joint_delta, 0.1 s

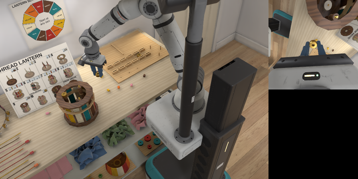R joints -39 19 109 -1 52 -82, 431 303 220, 0 -1 -100, 85 52 0, 26. Torso joints 505. Base. Camera -518 619 1092, 61 -33 -72, -56 -83 -9

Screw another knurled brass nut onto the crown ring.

R441530454506514399474 B500500500
